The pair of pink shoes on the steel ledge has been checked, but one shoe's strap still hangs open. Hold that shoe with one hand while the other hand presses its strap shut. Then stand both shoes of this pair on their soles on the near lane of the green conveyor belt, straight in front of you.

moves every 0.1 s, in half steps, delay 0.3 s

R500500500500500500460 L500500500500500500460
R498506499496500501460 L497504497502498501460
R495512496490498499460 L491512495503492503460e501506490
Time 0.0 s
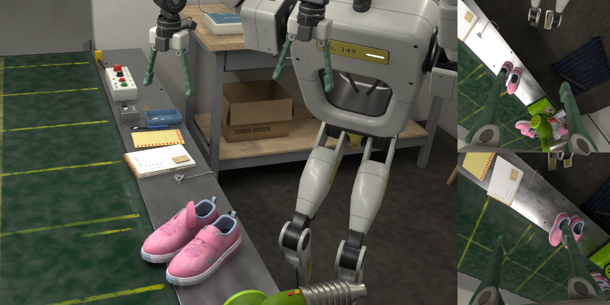C530 R467663621500600500589500454124e464569693 L555640587500600500589500455124e628558576

R489524490479498499460 L481526487504484506460e503512480
R483534482464500500460 L468540481507476511460e502528463
R479538476455500502460e459590596 L460550476511470512460e500546445
R479536470453502503461 L458554475514468513460e500556439
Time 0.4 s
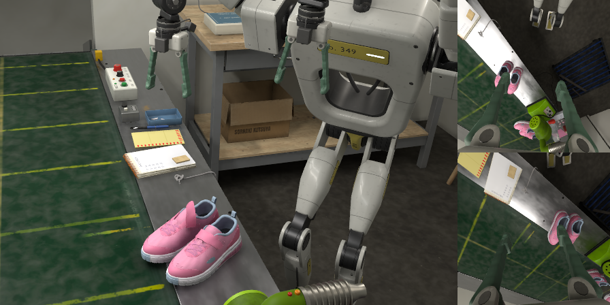C530 R466665620500600492589496455090e461574698 L553643586497600502592503460093e628559574

R480532466452502505500 L458554473514468515460
R484532467456504506500 L461552472514468515460
R485528470459504507500 L462548475513470513465e500566445
R487528470462506506500 L462548475513472511500
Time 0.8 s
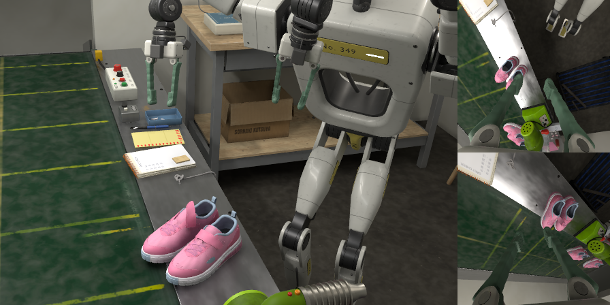C530 R462673614498592460589483458036e453596717 L544654580487599509597514483035e628570562

R488532466462506506500 L460550474515470511500
R491536463461506508500e512664540 L458552473516470514500
R495542458461510510500e525654534 L457556471518468515500
R500550456460514512500e538642532 L453560469523464514500
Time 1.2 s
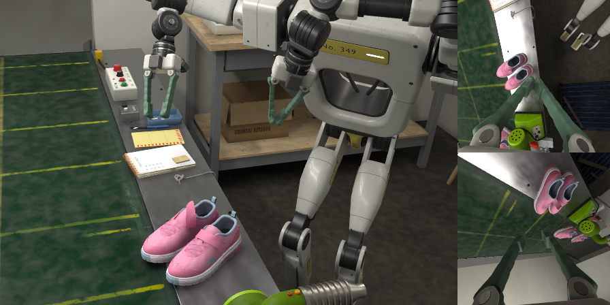C530 R459680607492576435589475461036e450626728 L536665575476596515597523507000e628584552

R506556456466516514500e546646520 L451564469525464515500
R513558460477516513500e550650496 L451560469523468514500
R522558459485516512500e552640477 L453556469521470511500
R532558462494516511500e549624462 L455556470523468512500
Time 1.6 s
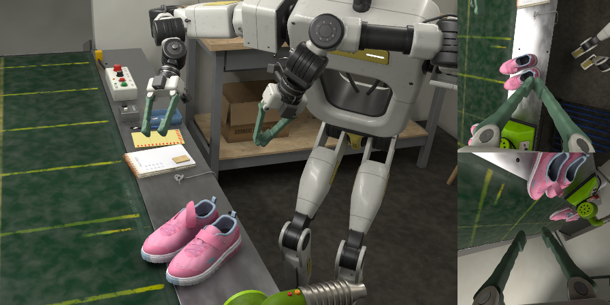C530 R459690598481555419587472460036e457656734 L526678568462590523589529535000e629600543

R538558469503518509500 L455556470525468513500
R544560470512518508500 L454564468527466513500
R547558474519518506500 L448566466527464513500
R549556479523518506500e566598406 L448568466530466512500
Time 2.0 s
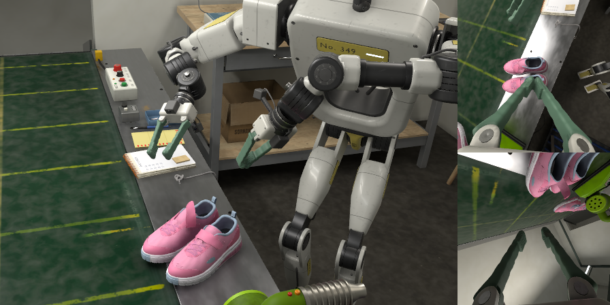C530 R465703590467549419584477451036e468684726 L516690562450582528576527559000e630617539

R547550484526518505500e581596403 L450562468529468514500
R549548487528518503500e576578401 L453560471527468513500
R548542489528518503500e567558400 L455558472527468513500
R547544491531516502500e564544403 L456556473525470513500
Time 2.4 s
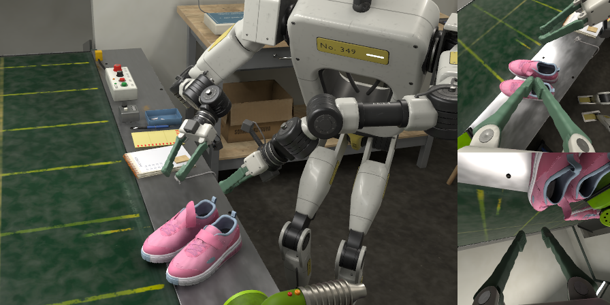C530 R475714585455559433578489438036e482705707 L505704555436571530557517581000e629637538

R541536493529514501500e555530417 L462548475521474511500
R533528496523512499500e545520435 L470536482518480510500
R524518498516510501500e532512454 L480524489512486508500
R515510499510506501500e521506469 L487514494506490506500
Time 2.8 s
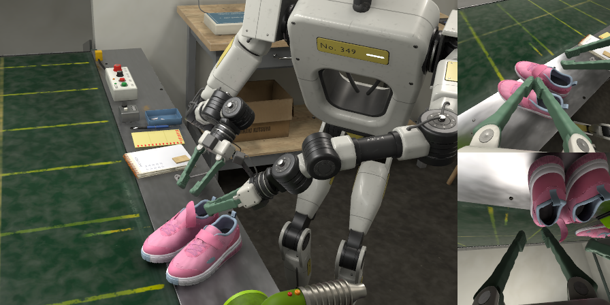C530 R485723583447570453570505429036e494714687 L496716549425560527537505593000e628653542

R506506500e511504487 L495506496
Re503502497 L498502499
L500498500500500500500
hold
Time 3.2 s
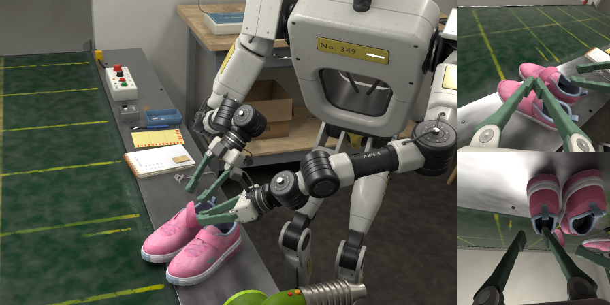C530 R489726582444573461567511426036e499716680 L494720547420555525530500595000e628659544

R498508499503500499500 L500500500
R492528497506500494500
R485546495508502490500
R482556492510502489500
R482556492510502489500
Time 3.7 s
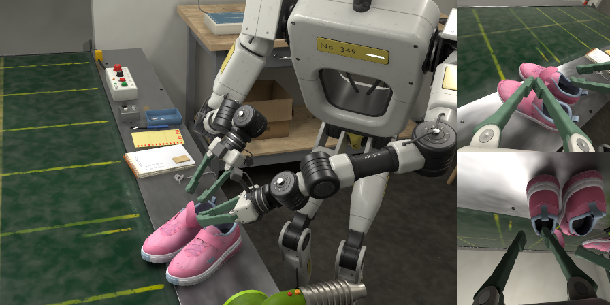C530 R489727582445574462567512426036e500717680 L494720547420555525530500595000e628659543

R484552492508500490500
R487538496507500492464 L494502504
R494520498 L483504518
L474508533
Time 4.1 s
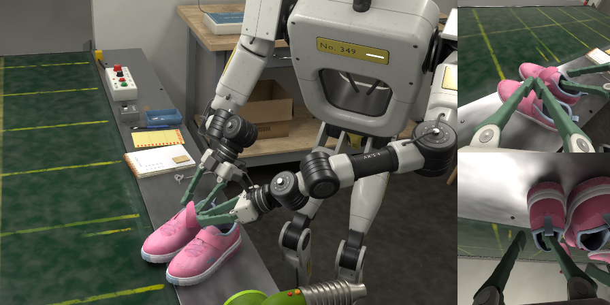C530 R485738581451581469567512426036e503718680 L493720547420555525530500595000e628659543

L468510540
L464512545
L462512544
L463518547
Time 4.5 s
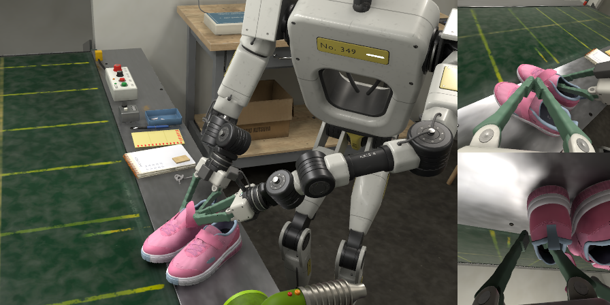C530 R484742580453584471567512427008e505719680 L490721552420555525530500595000e623660546

L459522547
L462518544
L470514534
L480516523
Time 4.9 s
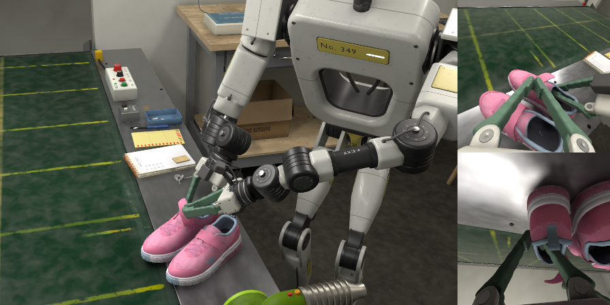C530 R484742580453583471567512427006e504719680 L481723561420554525530500595000e615662552

L487518514
L493516508
L497516501
L502518501
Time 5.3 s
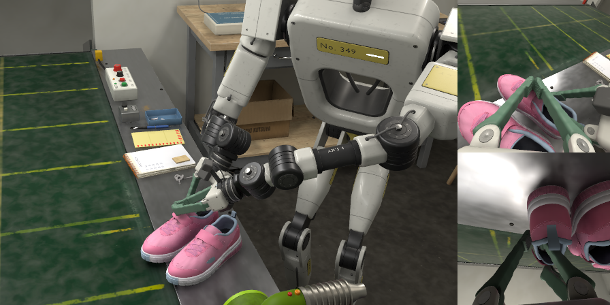C530 R484742580453583471567512427006e505719680 L475727567420555525530500595000e610664558

L502518501
hold
hold
L512496496
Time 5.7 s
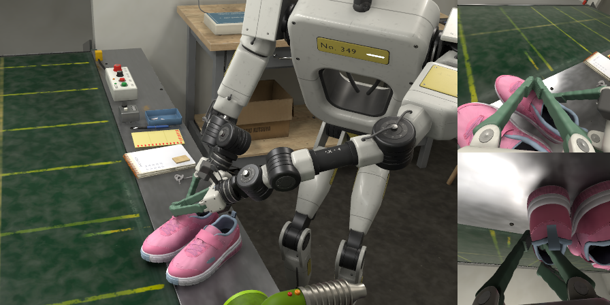C530 R484742580453583471567512427006e504719680 L475728568420554525530500595000e609664558

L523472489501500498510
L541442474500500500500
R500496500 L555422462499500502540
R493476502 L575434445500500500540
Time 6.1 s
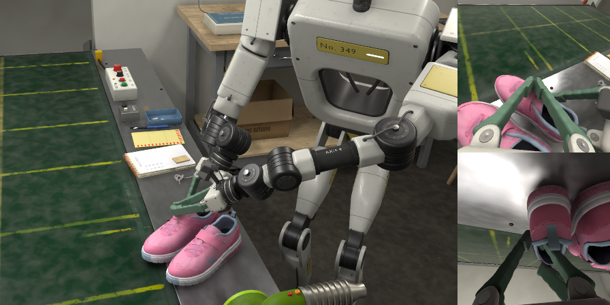C530 R483742580453583471567512427006e505719680 L477726567420555525530500595000e612663555

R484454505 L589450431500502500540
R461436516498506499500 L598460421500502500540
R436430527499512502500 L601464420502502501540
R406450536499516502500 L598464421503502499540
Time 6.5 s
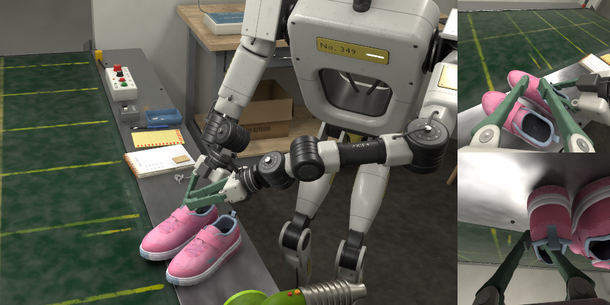C530 R482738581454584470567511427009e508720679 L491712556420554524529501596037e629657543

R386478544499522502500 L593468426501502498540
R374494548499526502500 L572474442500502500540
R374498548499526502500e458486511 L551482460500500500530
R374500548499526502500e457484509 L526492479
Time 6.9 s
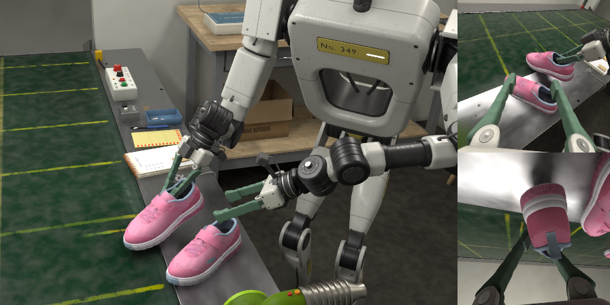C530 R463728588451584476559511420010e509720677 L512705540420555525530500595094e648652534

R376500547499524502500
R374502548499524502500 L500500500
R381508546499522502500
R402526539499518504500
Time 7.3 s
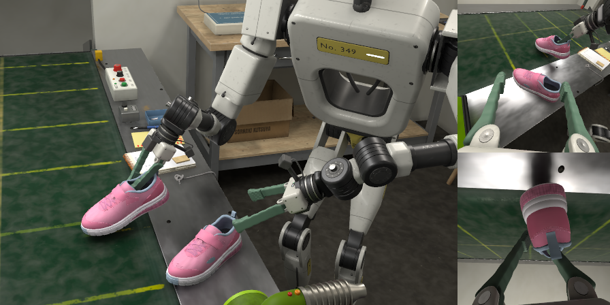C530 R437728598448584485543511410010e500717678 L519702534420555525530500596124e655650532

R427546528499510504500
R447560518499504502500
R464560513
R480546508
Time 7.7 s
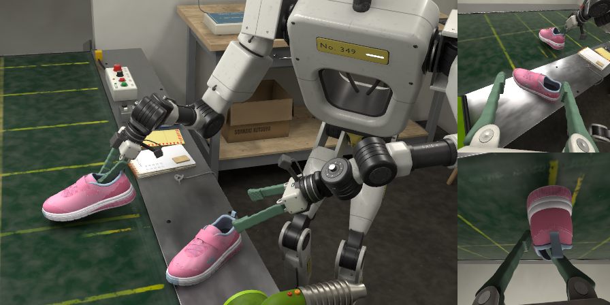C530 R416734606446584492531511406006e491712683 L519702534420555525530500596124e655650532

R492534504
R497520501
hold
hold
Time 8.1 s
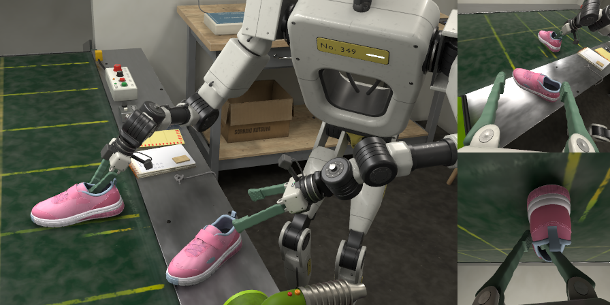C530 R411743608444583492531511405006e487711689 L519702534420555525530500595124e655650532

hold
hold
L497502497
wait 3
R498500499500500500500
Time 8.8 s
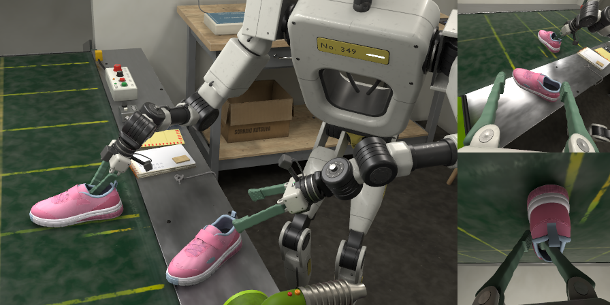C530 R411744608444583492531511405006e487711689 L519702534420555525530500595124e654650532

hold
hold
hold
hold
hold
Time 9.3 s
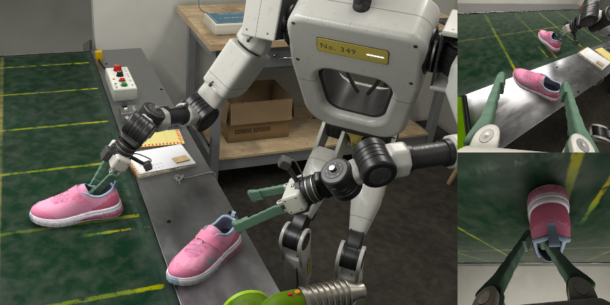C530 R411744608444583492531511405006e487711689 L519702534420555525530500595124e654650532

hold
hold
hold
R500500500500500500530
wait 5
R500498500
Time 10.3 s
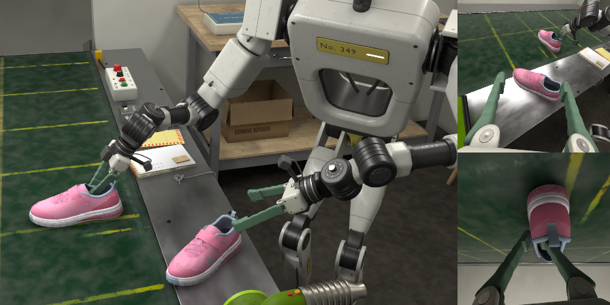C530 R411743608444583492531511405021e487711689 L519702534420555525530500595124e654650532

R506486500499500502500
R515470499497500508500
R525444500495498515500
R534418499495496521500
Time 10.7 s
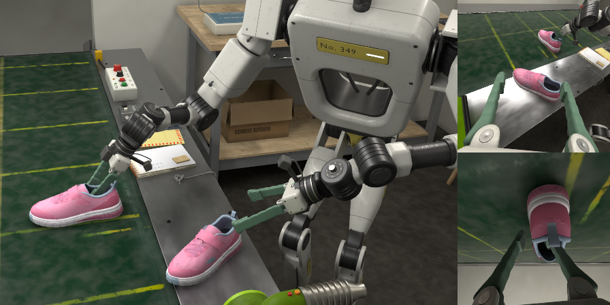C530 R411743608444583492531511405036e487711689 L519702534420555525530500596124e654650532

R554416489493492521500
R574430474494488517500
R596460459497484509500
R609484446499480502500
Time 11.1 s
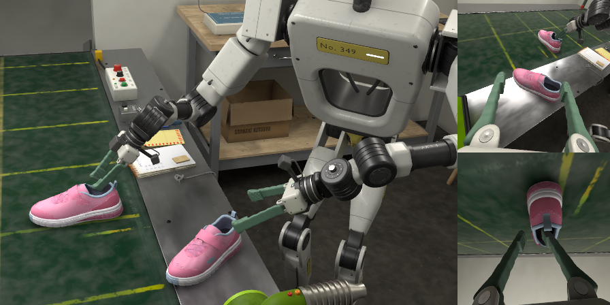C530 R417729608435575488531511406036e484708697 L519702534420555525530500595124e654650532

R618498438501478498500e520516467
R620500437501476498500e520516460
R620498439500476500500e517512457
R620498439501476498500e520512452
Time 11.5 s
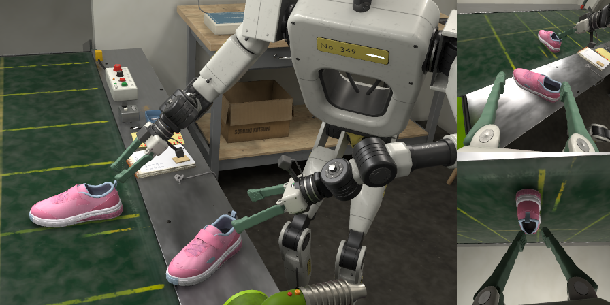C530 R438722599433571477542511410036e484708695 L519702534420555525530500595124e654650532

R620498439501476498500e522512446
R620498437501476498500e526512441
R620500439501478498500e529510440
R617498440501478498500e531508439
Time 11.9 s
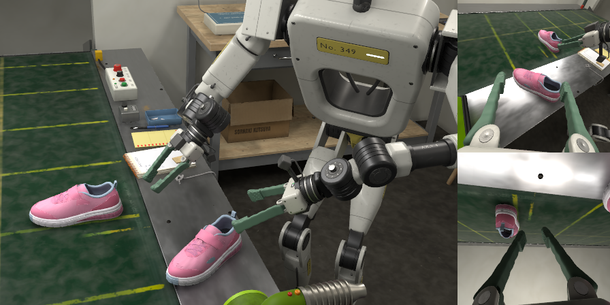C530 R464721586438571467557512419036e487710685 L519702534420555525530500595124e654650532

R606500447501478498500e531506445
R594500454501480498500e531506451
R575504460501484498500e528504461
R555512468501488496500
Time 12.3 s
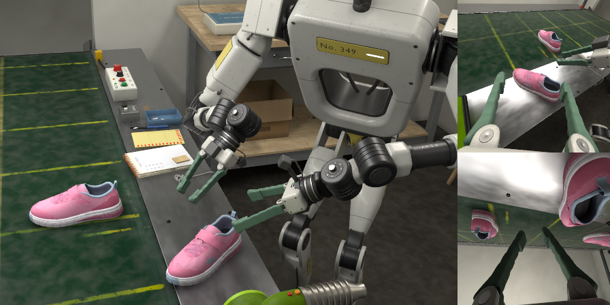C530 R489721573444571457570512429036e492711672 L519702534420555525530500595124e654650532

R529518478504494495500
R508522490504498495500
R499516497
R498506499501500498500
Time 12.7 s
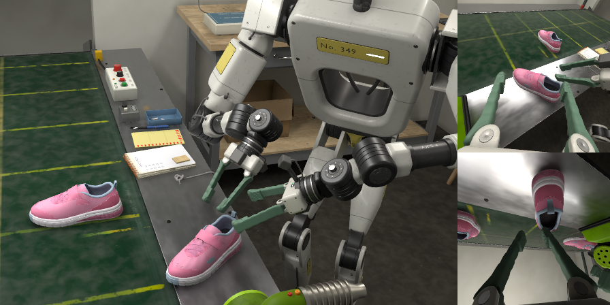C530 R503723565450572452577512437036e497712665 L519702534420555525530500596124e654650532

hold
R500500500
R498504499
R492520497503500497500
